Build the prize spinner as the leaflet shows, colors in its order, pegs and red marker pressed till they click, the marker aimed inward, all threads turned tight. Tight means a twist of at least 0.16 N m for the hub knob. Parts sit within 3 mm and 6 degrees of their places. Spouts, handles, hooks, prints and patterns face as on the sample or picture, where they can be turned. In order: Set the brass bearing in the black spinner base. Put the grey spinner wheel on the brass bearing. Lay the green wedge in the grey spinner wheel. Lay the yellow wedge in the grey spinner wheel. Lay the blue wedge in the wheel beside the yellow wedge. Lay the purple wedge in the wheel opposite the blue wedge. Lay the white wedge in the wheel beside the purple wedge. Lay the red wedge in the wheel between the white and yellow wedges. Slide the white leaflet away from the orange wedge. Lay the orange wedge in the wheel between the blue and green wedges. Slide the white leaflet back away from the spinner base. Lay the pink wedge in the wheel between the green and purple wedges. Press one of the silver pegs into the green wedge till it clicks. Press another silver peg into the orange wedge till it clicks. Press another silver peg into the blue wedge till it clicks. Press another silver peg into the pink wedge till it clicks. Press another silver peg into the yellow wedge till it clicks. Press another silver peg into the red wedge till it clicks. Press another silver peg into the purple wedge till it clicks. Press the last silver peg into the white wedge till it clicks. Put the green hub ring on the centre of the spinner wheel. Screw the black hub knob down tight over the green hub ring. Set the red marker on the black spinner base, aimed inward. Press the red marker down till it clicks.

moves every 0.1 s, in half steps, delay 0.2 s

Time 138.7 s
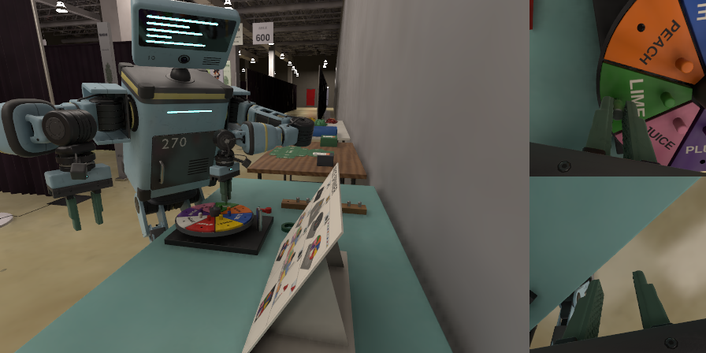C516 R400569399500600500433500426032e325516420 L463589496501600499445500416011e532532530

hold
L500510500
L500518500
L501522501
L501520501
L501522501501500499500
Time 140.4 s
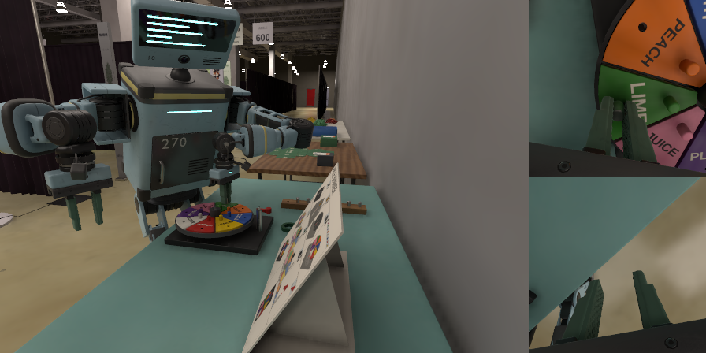C516 R400569399500600500433500426032e325516420 L463591496502600499445500416011e531533530

L499500501500500500512
hold
L500500500
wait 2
L500494500
L500486500500500500507
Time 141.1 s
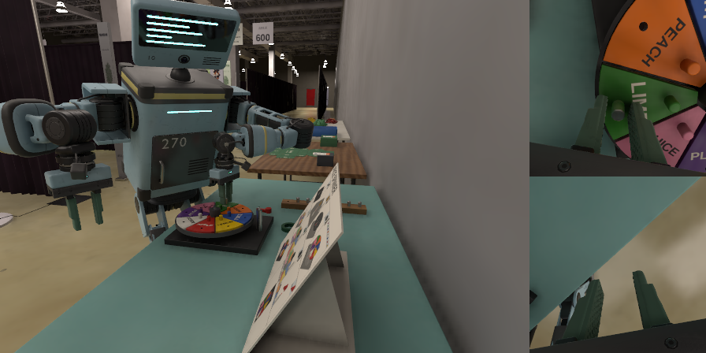C516 R400569399500600500433500426032e325516420 L463591496502600499445500416023e532533530

L517466499500498500500
L541444496500496500500
L573452496500494500500
L603480499501492501500
L618508512501488501500
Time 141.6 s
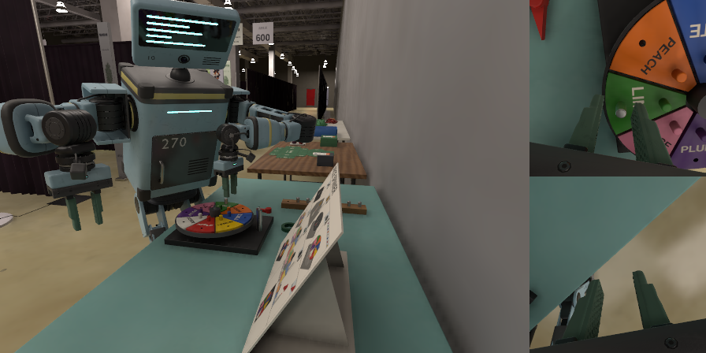C516 R400569399500600500433501426032e325516420 L471581496502600499447500415030e537526536

L616520529500486500500e538486616
L613526548500486500500
L604528561499486499500
L601530570500486500500
L601526570500486500500
